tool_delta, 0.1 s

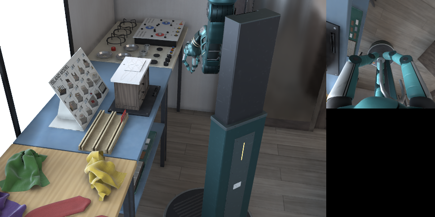R 178 973 1943, 0 100 0, 95 0 -33, 13, tips 0 -13 152, 13 7 151, -13 8 152. Base. Camera 1120, 1 54 84, 100 -1 0

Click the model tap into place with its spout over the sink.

R478457473500499498523t499534475i461479463m541474459 B500500500
